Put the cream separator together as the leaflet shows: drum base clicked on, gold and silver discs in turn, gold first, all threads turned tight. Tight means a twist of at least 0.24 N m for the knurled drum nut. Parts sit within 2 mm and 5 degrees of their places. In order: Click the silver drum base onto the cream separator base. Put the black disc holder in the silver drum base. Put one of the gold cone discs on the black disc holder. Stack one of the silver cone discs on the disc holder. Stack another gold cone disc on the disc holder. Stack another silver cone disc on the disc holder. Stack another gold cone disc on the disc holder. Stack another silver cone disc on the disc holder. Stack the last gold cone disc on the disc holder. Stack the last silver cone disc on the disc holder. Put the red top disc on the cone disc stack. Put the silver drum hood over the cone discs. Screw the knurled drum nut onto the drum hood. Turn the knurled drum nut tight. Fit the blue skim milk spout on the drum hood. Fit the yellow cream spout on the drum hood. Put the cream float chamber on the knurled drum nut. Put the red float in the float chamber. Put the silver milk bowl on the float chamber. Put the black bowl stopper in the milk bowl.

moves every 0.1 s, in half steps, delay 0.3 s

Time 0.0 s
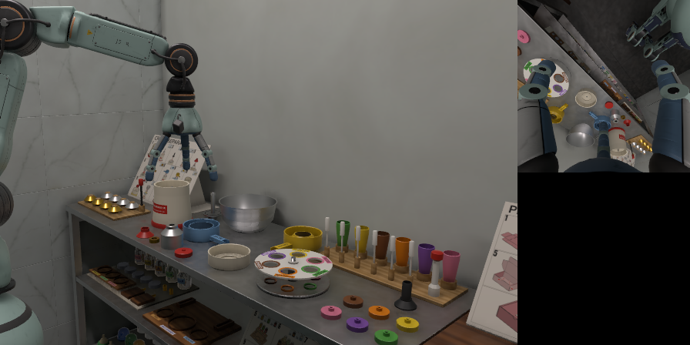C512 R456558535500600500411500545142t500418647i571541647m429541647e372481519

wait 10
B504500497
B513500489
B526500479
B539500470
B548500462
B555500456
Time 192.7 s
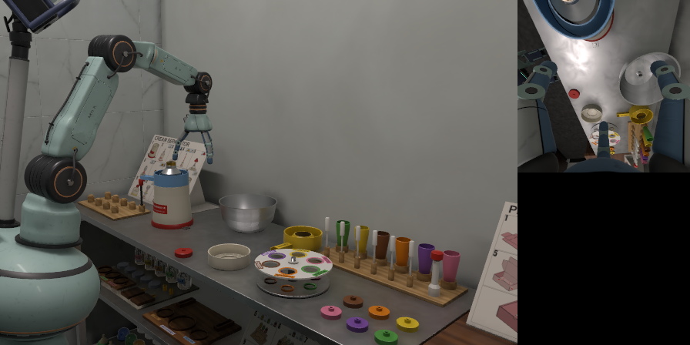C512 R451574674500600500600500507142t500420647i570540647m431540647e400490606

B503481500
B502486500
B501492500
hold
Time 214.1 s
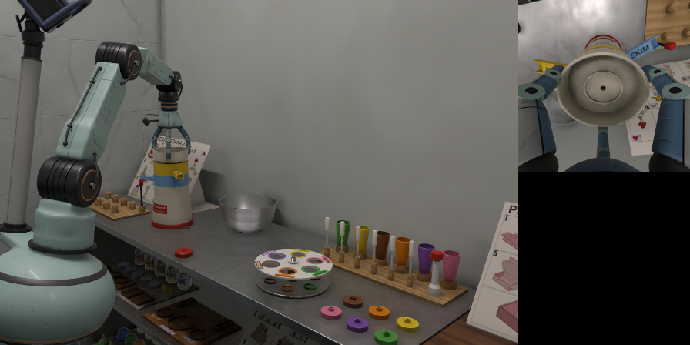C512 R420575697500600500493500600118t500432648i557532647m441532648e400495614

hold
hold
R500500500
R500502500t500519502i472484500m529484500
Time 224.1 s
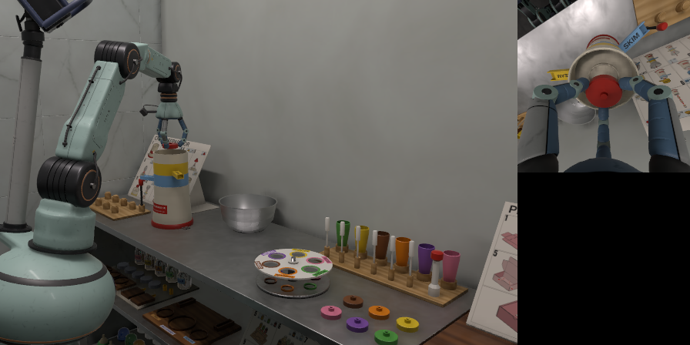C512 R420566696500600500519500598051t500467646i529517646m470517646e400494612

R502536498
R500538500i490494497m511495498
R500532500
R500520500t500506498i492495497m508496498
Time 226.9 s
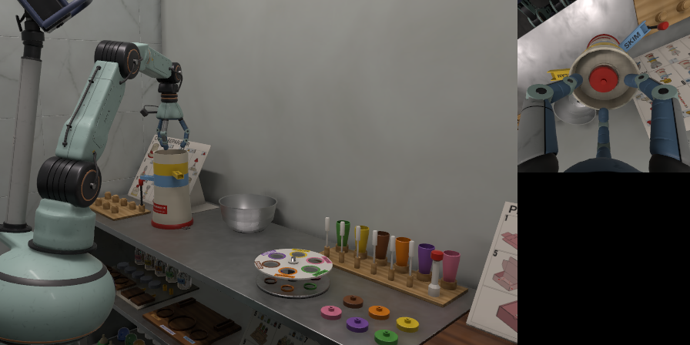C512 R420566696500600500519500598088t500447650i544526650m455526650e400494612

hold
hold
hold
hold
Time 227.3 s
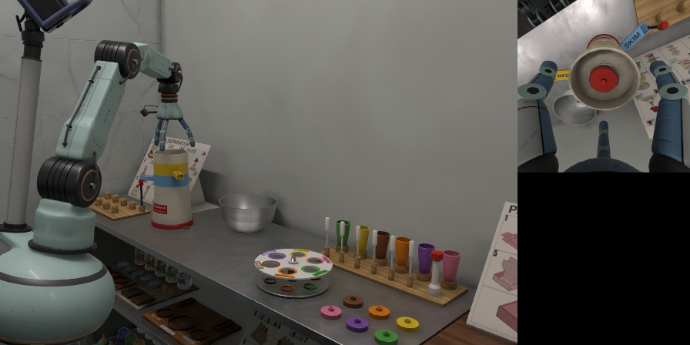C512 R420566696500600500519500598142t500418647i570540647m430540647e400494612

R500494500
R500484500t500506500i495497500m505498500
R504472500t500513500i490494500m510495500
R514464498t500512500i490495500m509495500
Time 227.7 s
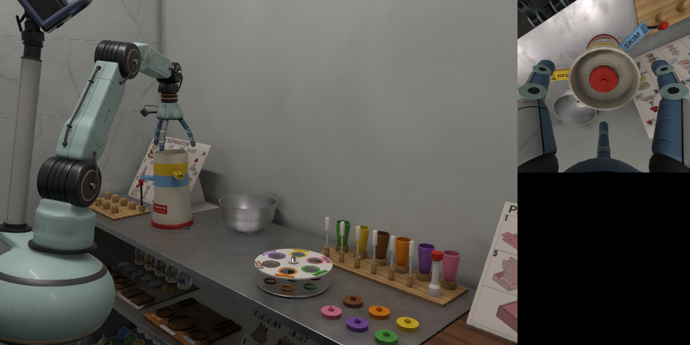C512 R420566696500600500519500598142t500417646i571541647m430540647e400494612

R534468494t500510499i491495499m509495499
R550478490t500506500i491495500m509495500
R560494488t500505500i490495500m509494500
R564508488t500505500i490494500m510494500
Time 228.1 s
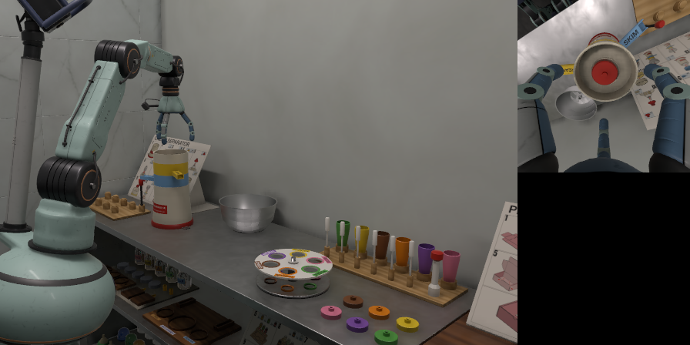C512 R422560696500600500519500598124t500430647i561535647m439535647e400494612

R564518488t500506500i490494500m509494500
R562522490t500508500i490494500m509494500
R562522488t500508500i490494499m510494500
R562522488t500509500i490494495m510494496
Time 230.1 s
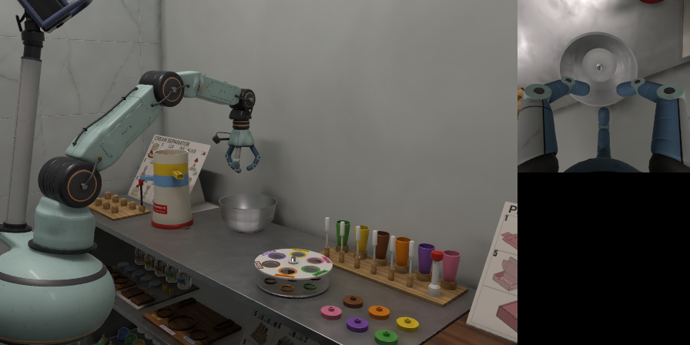C512 R486591684500600500519500598041t500470634i524514632m476514632e430516619

R512554498i502501501
R506548498
R504538498
R502528498
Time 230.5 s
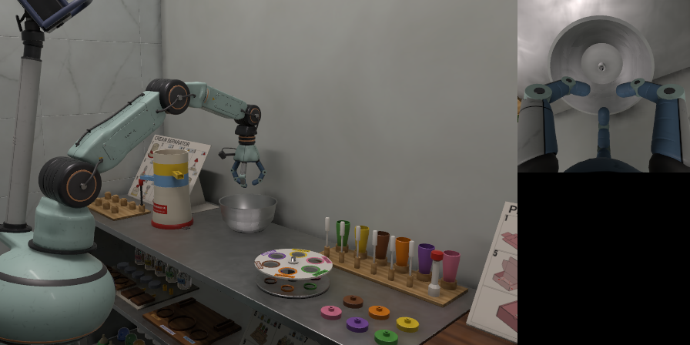C512 R490604684500600500519500598041t500471633i524514632m476514632e433521621

R500516500
R500510500
hold
R500502500
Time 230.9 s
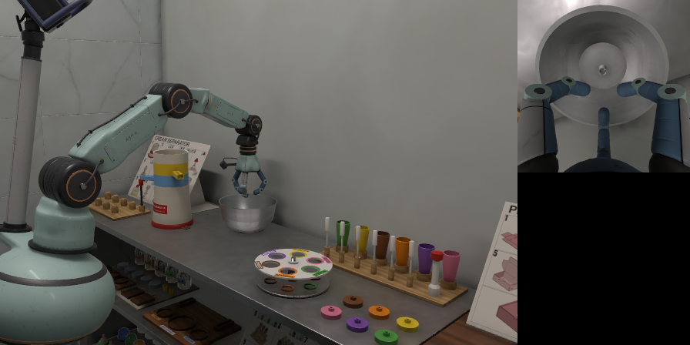C512 R490610683500600500519500598042t500471633i525515632m475515632e434523621

hold
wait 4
R500512498
R502526496
R502546494
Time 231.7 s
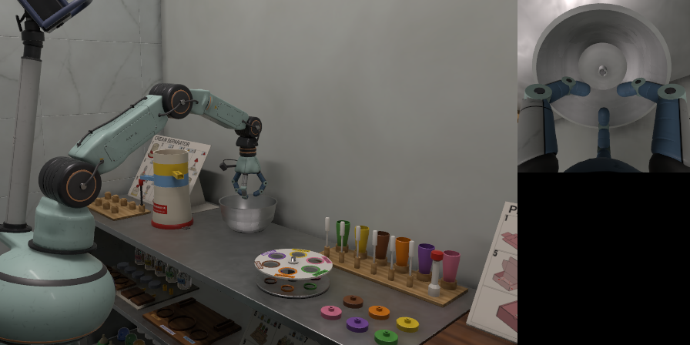C512 R490611684500600500519500598042t500471633i525515632m475515632e434523621

R502560496
R500570498
R500572500
R500566500
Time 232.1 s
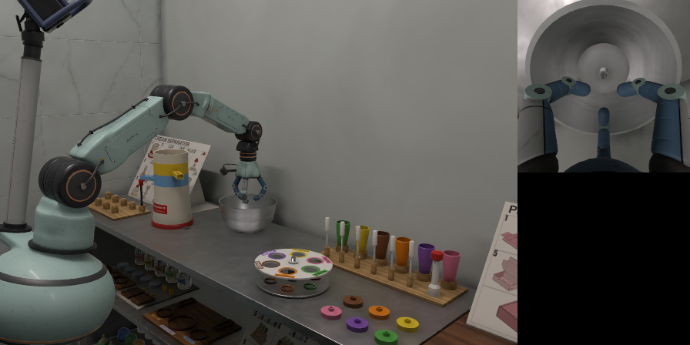C512 R490617683500600500519500598042t500471633i525515632m475515632e435525622

R500554500
R500538500
R498522500
R500510500
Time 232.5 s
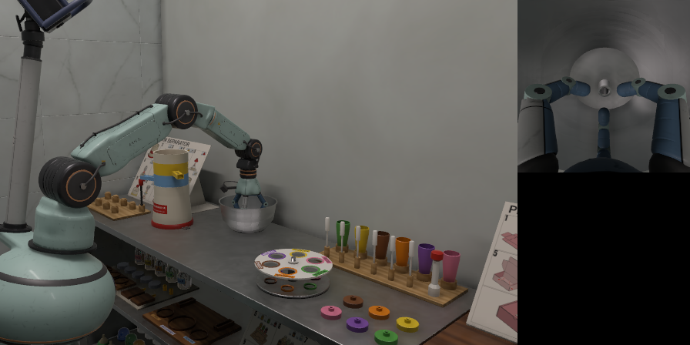C512 R490633683500600500519500598042t500471633i525515632m475515632e438533625

hold
R500500500
Rt500506500i496498500m504498500
hold
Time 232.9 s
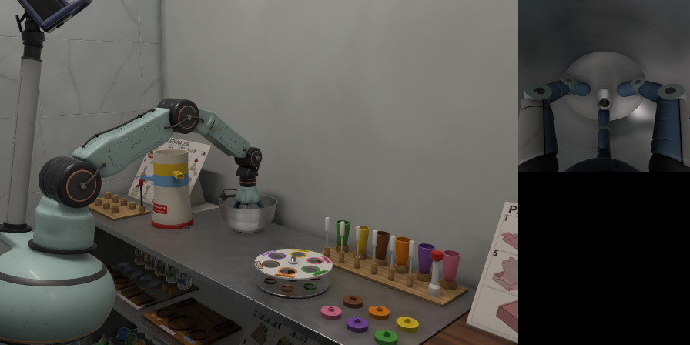C512 R490638683500600500519500598042t500471633i525515632m475515632e439535625

Rt500505500i496498500m504497500
Rt500503500i496497500m504497500
Rt500502500i496497500m504497500
Rt500503500i496497500m504498500
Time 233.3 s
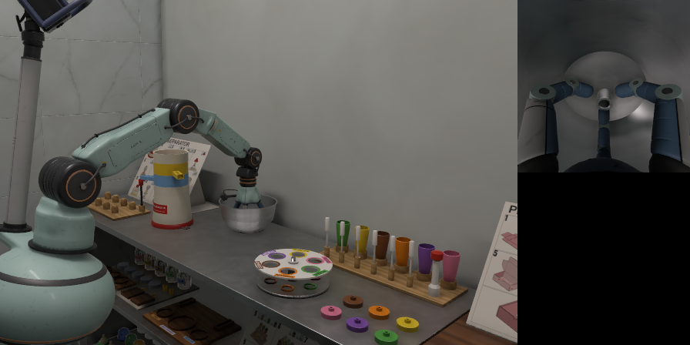C512 R490638683500600500519500598033t500476633i522513632m479513632e439535625

Rt500503500i496498500m504498500
Rt500504500i496498500m504498500
Rt500504500i496498500m504498500
Rt500504500i498499500m500500501
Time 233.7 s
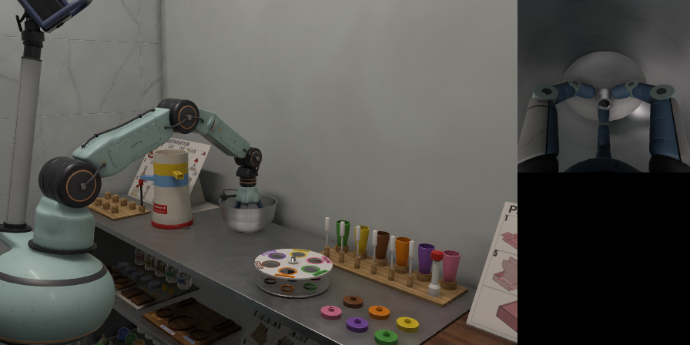C512 R490638683500600500519500598024t500479633i517510632m483510632e439535625

Rt500504500i501500500m499500500
Rt500504500
Rt500503497i494497496m507496495
Rt500510492i483490488m518490487
Rt500516487i476486479m525486478
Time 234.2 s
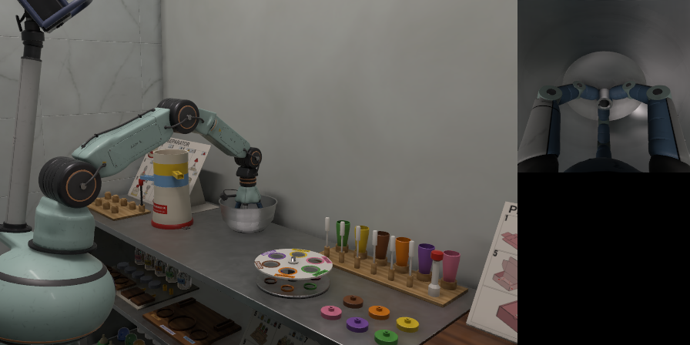C512 R490638682500600500519500598019t500485633i516509633m484509633e439535625

Rt500513491i480490485m520489485
hold
Rm520489484
Ri480490484
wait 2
R500486500
R500470500
R500446500t500514489i479489482m521489482
R498424502
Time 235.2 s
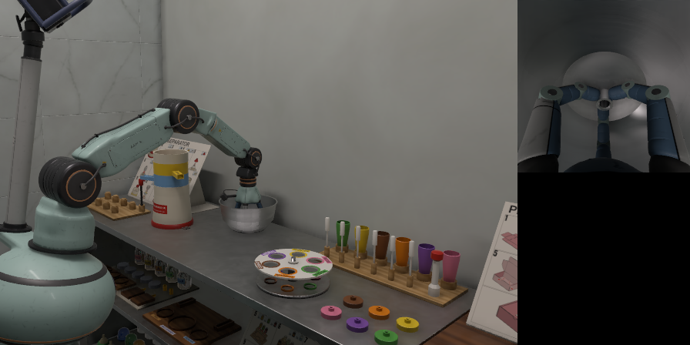C512 R490638683500600500519500598016t500485632i514508632m485508632e438534625

R496408502t500516488i477488480m523488480
R494400500t500517486i475487477m526487477
R490396502t500518485i474486475m526486475
R486394504
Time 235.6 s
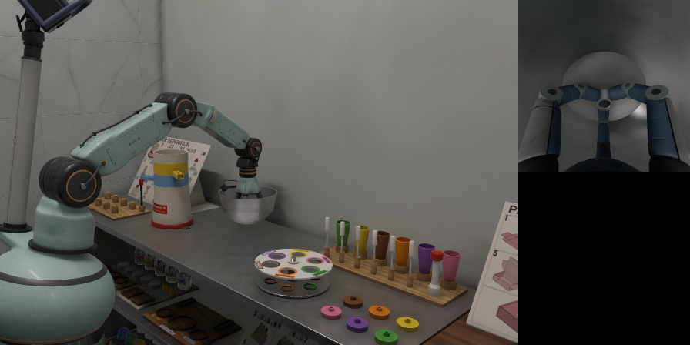C512 R490624683500600500519500598016t500486632i514508632m485508632e436526623

R482398504
R478400504
R470402506
R462404508
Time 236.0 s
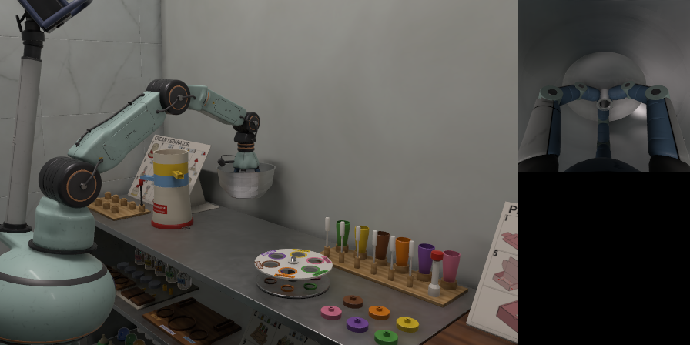C512 R487602683500600500519500598016t500486632i514508632m485508632e431517619

R452412510
R440420512
R428432514
R416446516
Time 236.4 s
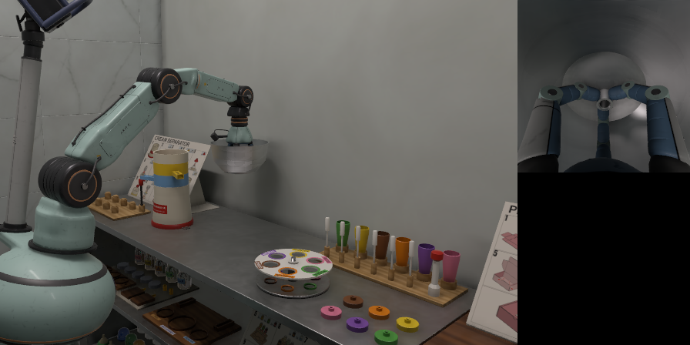C512 R481583684501600500519500598016t500486632i514508632m485508632e426511617

R408464518
R402480520
R398492522
R400498520
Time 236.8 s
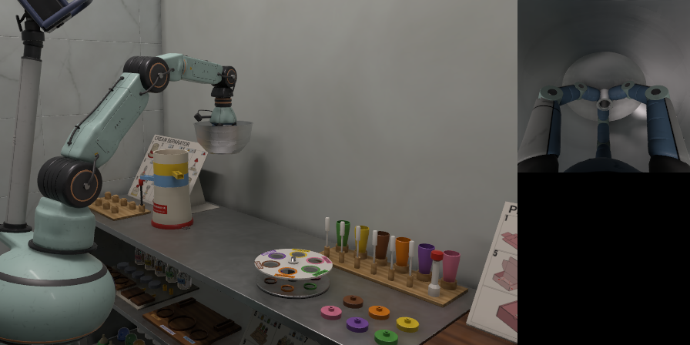C512 R463567688501600500519500598016t500486632i514508632m485508632e415502614

R400500518
R402500520
R412500518
R424500514
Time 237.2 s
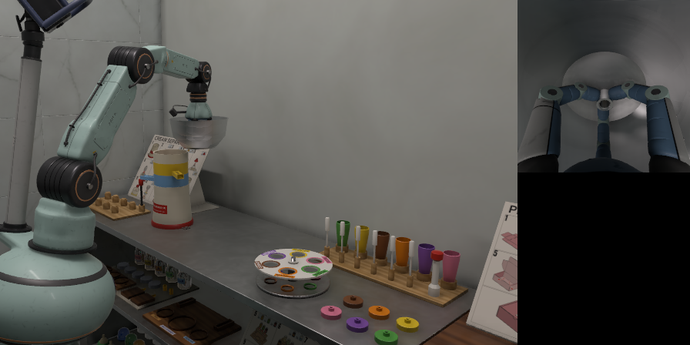C512 R441565692501600500519500598016t500486632i514508632m485508632e406496612

R448500510
R470498506
R486498504
Ri474487474m527487475
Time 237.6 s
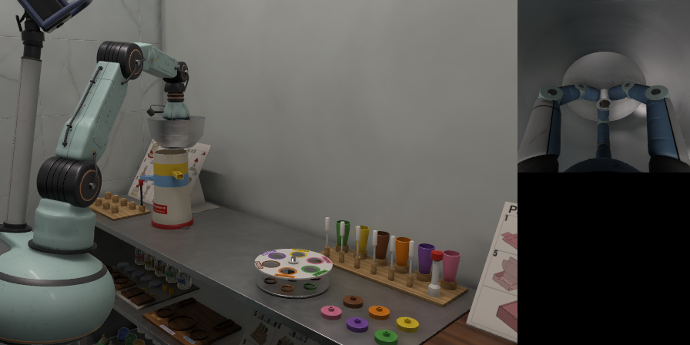C512 R423566696501600500519500598016t500486632i514508632m485508632e400494612

hold
hold
hold
R498498500
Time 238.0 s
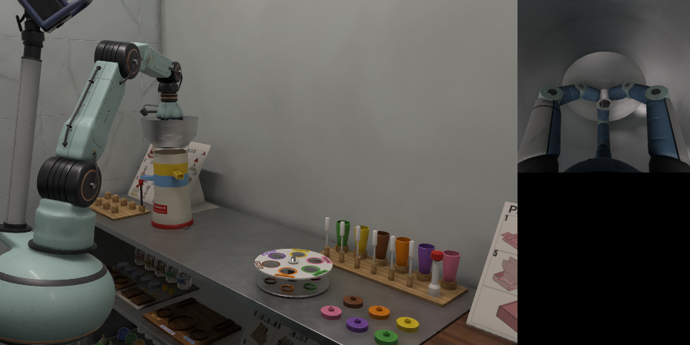C512 R420566696500600500519500598016t500486632i514508632m485508632e400494612

hold
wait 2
R500508498502500502500
R500516496504500504500
R500520496
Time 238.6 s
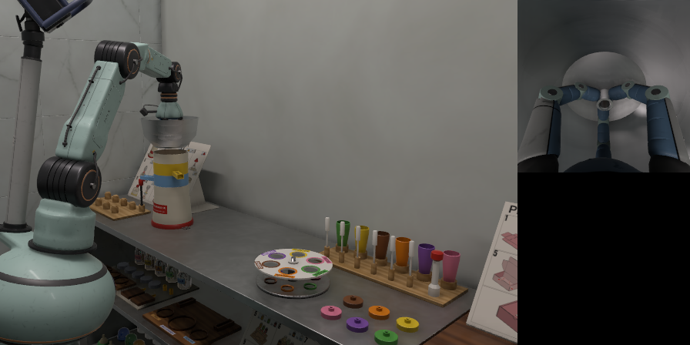C512 R420566696500600500519500598016t500486632i514508632m485508632e400494612

R500522498
R500520500
R500512500
hold
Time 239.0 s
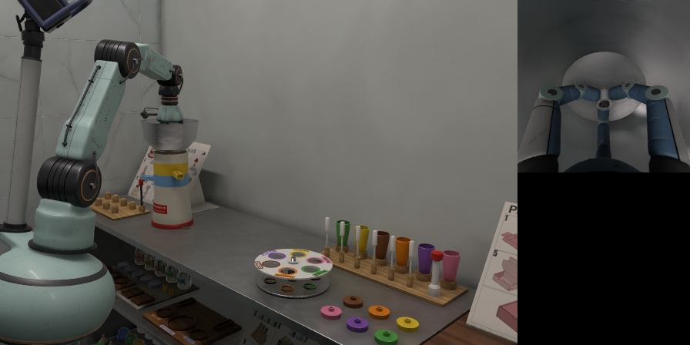C512 R420570696498600502519499598016t500486632i514508632m485508632e400494612

R500500500
hold
hold
hold
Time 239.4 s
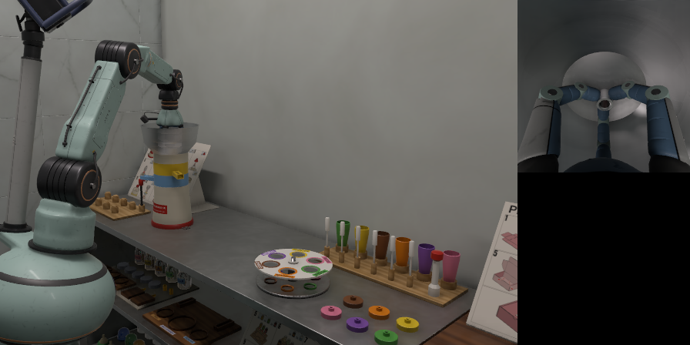C512 R420572696498600502519499598016t500486632i514508632m485508632e400494612

R500500502
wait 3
R500502500t500509493i484492488m516493489
Rt500499500i499500500m501500500
Rt500498500i502501500m499501500
Rt500496500i504502500m497502500
Rt500491500i508505500m493504500
Rt500491501m492505500
Ri504503500m495503500
Rt500498500i501501500m499501500
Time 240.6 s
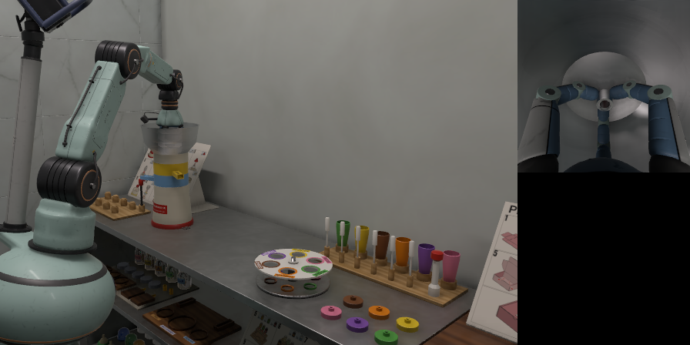C512 R420573696498600502519499598024t500481632i518510633m482510633e400495612

hold
hold
R500492500
R500480500
R500460500
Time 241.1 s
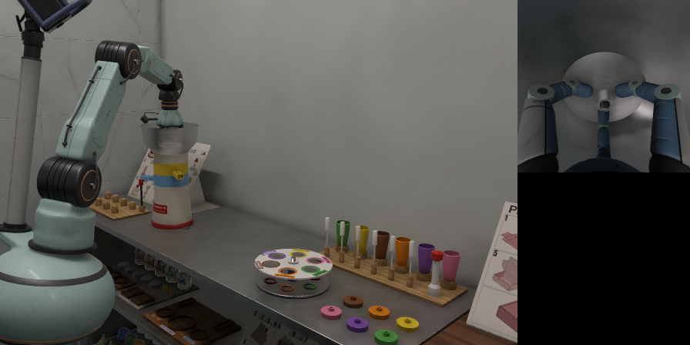C512 R420573696498600502519499598035t500475632i522513633m478513633e400495612

R500434500
R500416500
R500410500
R500418500t500501500i499499500m501499500
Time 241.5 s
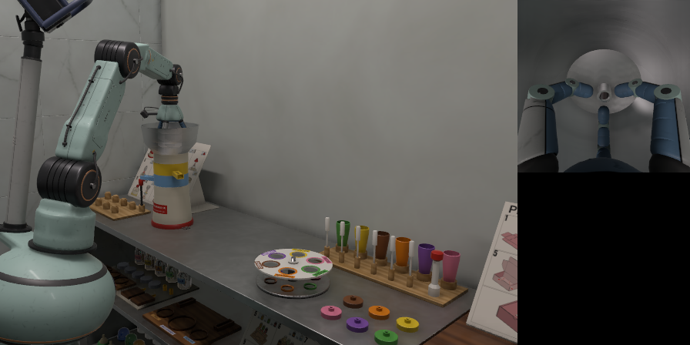C512 R420564696498600502519499598035t500475632i522513633m478513633e400494611

R500430500
R500448500
R500466500
R500482500
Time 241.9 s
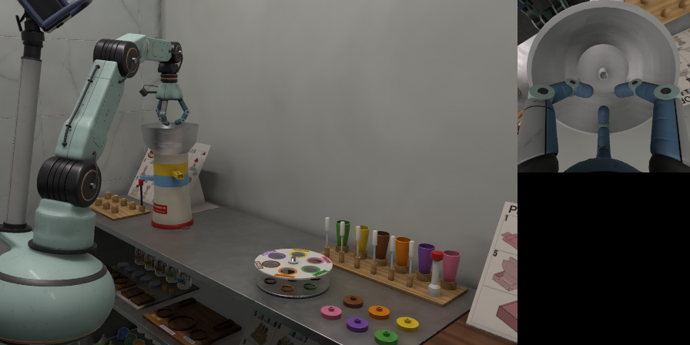C512 R420545696498600502519498598033t500476632i521512633m479512632e399494611

hold
hold
hold
hold
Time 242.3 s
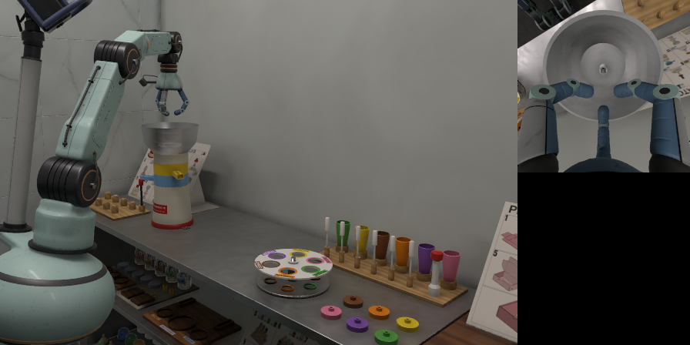C512 R420540696498600502519499598032t500476632i521512633m479512632e399494612

hold
B500502500
B500505500
B499508500
B499511500
B499515500
R500500502 B499518500
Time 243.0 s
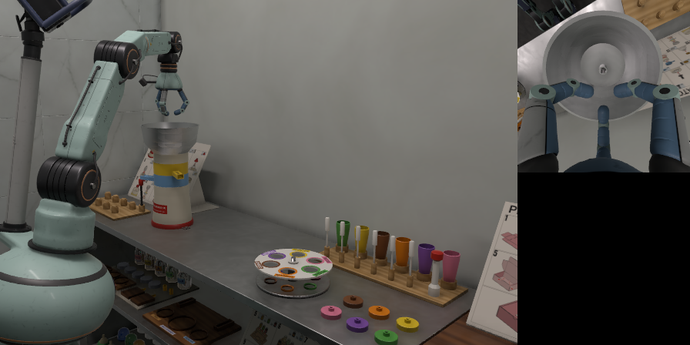C512 R419541697498600502519499598032t500476632i521512633m479512632e398494614

B498520500
B498523500
B498526500
B498528500
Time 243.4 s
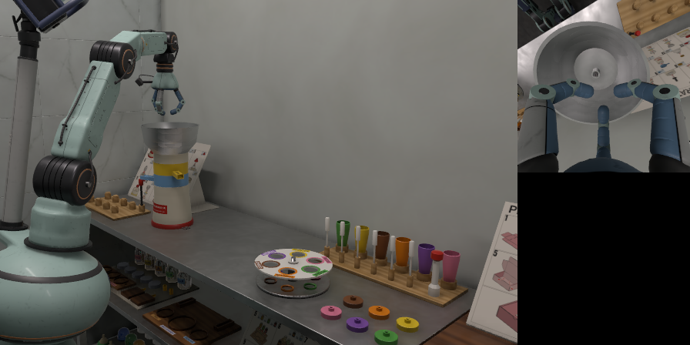C512 R414541702498600502519499598032t500476632i521512633m479512632e392495619

B498530501
B498532501
B498534500
B497536500
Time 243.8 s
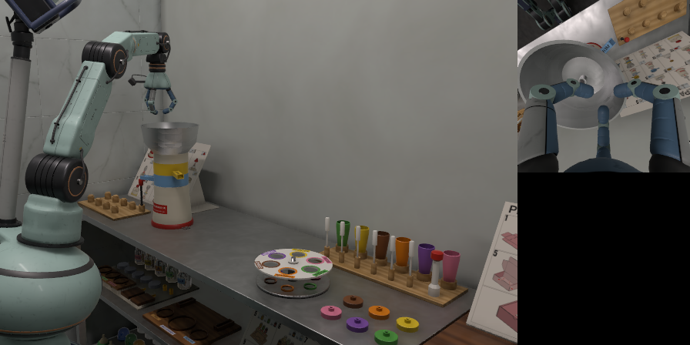C512 R406541708498600502519499598032t500476632i521512633m479512632e386495625

B497537500
B497538500
B497538500
B497538500
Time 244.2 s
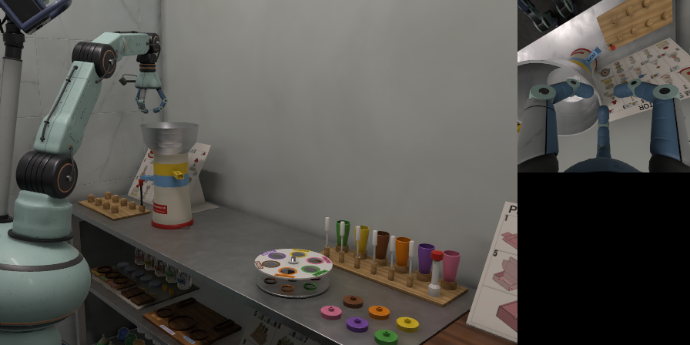C512 R394541720498600502519499598032t500476632i521512633m479512632e372495638

B497538500
B497538501
B497538501
B498538500
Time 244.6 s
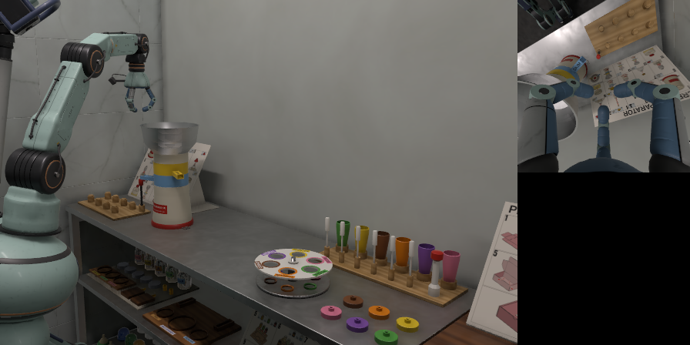C512 R382541730498600502519499598032t500476632i521512633m479512632e362495646

B498536500
B497534500
B497533500
B498532500
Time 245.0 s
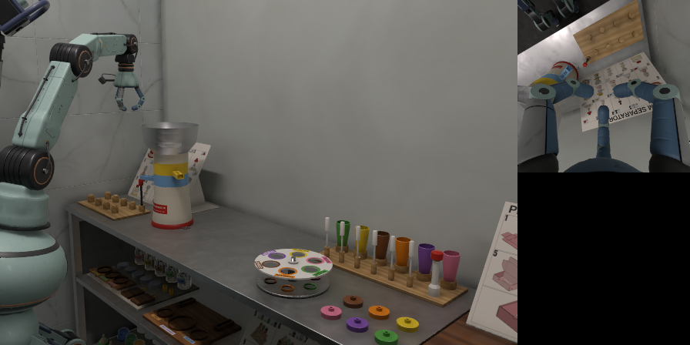C512 R368541743498600502519499598032t500476632i521512633m479512632e347495660

B498530500
B498527500
B498524500
B498522500
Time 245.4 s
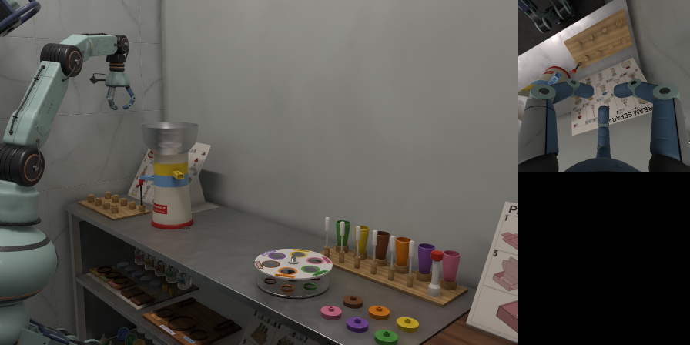C512 R357541752498600502519499598032t500476632i521512633m479512632e336495670

B499520500
B499517501
B499513501
B499509500
